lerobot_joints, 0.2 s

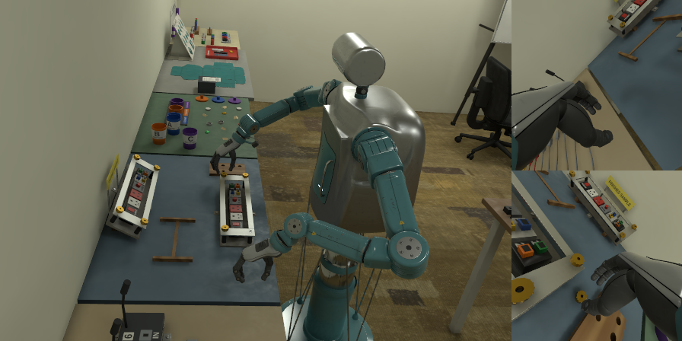R joints 22 68 -42 103 50 -37 21, 452 -370 58, 0 0 -100, 97 26 0, 42, tips 15 18 125, 24 75 126, 6 75 126. L joints -16 66 0 130 34 -59 43, 381 359 122, 0 0 -100, -100 0 0, 46, tips 15 -16 124, 21 -77 126, 4 -78 125. Torso joints 348. Base. Camera 526 1341 1023, -11 -87 -49, -99 7 9
{"right_j1.pos": 22.4, "right_j2.pos": 67.9, "right_j3.pos": -42.4, "right_j4.pos": 102.6, "right_j5.pos": 50.2, "right_j6.pos": -37.4, "right_j7.pos": 20.6, "right_grip.pos": 44, "right_thumb_x.pos": 14.8, "right_thumb_y.pos": 18.2, "right_thumb_z.pos": 124.8, "right_index_x.pos": 23.7, "right_index_y.pos": 75.1, "right_index_z.pos": 125.7, "right_middle_x.pos": 6.3, "right_middle_y.pos": 75.0, "right_middle_z.pos": 125.6, "left_j1.pos": -15.9, "left_j2.pos": 66.0, "left_j3.pos": -0.1, "left_j4.pos": 129.7, "left_j5.pos": 33.8, "left_j6.pos": -58.7, "left_j7.pos": 43.1, "left_grip.pos": 48, "left_thumb_x.pos": 15.4, "left_thumb_y.pos": -16.1, "left_thumb_z.pos": 124.1, "left_index_x.pos": 21.4, "left_index_y.pos": -77.4, "left_index_z.pos": 125.8, "left_middle_x.pos": 4.2, "left_middle_y.pos": -77.7, "left_middle_z.pos": 125.4, "t1.pos": 348.2, "forward.pos": 0.0, "left.pos": 0.0, "turn_left.pos": 0.0}

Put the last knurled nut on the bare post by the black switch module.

{"right_j1.pos": 21.8, "right_j2.pos": 66.8, "right_j3.pos": -42.8, "right_j4.pos": 101.2, "right_j5.pos": 49.3, "right_j6.pos": -36.3, "right_j7.pos": 20.3, "right_grip.pos": 31, "right_thumb_x.pos": 14.8, "right_thumb_y.pos": 25.2, "right_thumb_z.pos": 124.8, "right_index_x.pos": 23.7, "right_index_y.pos": 69.0, "right_index_z.pos": 125.7, "right_middle_x.pos": 6.3, "right_middle_y.pos": 69.0, "right_middle_z.pos": 125.6, "left_j1.pos": -15.8, "left_j2.pos": 66.0, "left_j3.pos": -0.1, "left_j4.pos": 129.7, "left_j5.pos": 33.8, "left_j6.pos": -58.7, "left_j7.pos": 43.1, "left_grip.pos": 49, "left_thumb_x.pos": 15.5, "left_thumb_y.pos": -16.2, "left_thumb_z.pos": 124.1, "left_index_x.pos": 21.5, "left_index_y.pos": -77.2, "left_index_z.pos": 125.8, "left_middle_x.pos": 4.3, "left_middle_y.pos": -77.4, "left_middle_z.pos": 125.4, "t1.pos": 348.2, "forward.pos": 0.0, "left.pos": 0.0, "turn_left.pos": 0.0}
